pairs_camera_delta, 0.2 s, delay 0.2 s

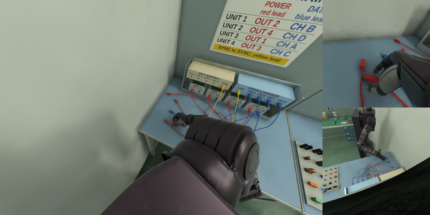R 87 98 711, -43 61 67, -25 -79 56, 15, tips 13 20 104, 13 59 105, 5 37 62, -8 34 56, -18 33 50. Base. Head -45 55. Camera 1526, 0 -57 -82

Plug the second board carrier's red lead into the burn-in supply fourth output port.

position x=-2 y=+5 z=+6 rotation rx=+0.0 ry=+0.0 rz=+0.0 grip=-1 thumb thumb_x=+0 thumb_y=+0 thumb_z=+0 index index_x=+0 index_y=+0 index_z=+0 middle middle_x=+0 middle_y=+0 middle_z=+0 ring ring_x=+0 ring_y=+0 ring_z=+0 little little_x=+0 little_y=+0 little_z=+0 | base forward=+0 left=+0 turn_left=+0.0 | head pan=+0.1 tilt=+0.0
